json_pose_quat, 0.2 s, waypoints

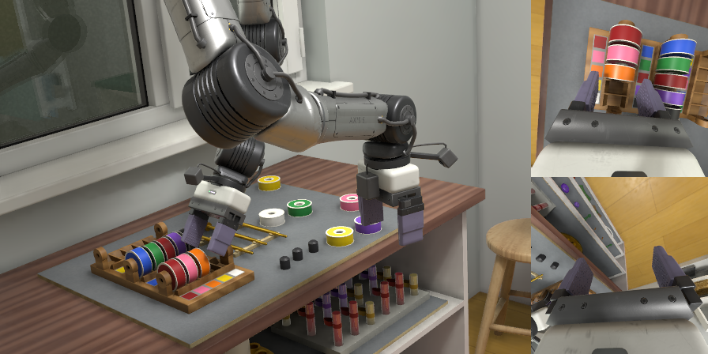R 329 -118 147, 0 0 -100, 64 -77 1, 94. L -7 -50 86, -32 -52 -79, -86 52 0, 60. Camera 453 -1286 628, -25 92 -31, 97 23 -10
{"right": {"position": [0.329, -0.118, 0.147], "rotation": [0.002, 0.941, 0.339, 0.001], "gripper": 0.094}, "left": {"position": [-0.007, -0.050, 0.086], "rotation": [0.284, 0.466, -0.823, 0.158], "gripper": 0.060}}

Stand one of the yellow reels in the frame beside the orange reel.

{"left": {"position": [0.010, -0.026, 0.102], "rotation": [0.222, 0.476, -0.841, 0.127]}}
